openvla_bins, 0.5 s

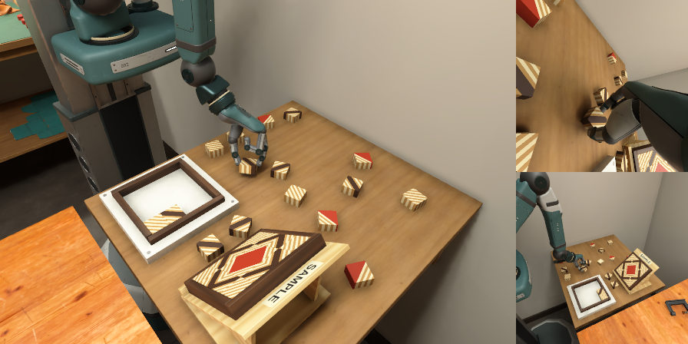R -23 -27 840, -3 94 33, 100 5 -6, 20, tips 15 23 124, 15 72 126, 6 44 65. Base. Camera 575, 0 -75 -67

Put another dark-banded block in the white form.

76 138 71 144 181 168 14 128 128 128 128 128 128 128 128 128 128 128 128
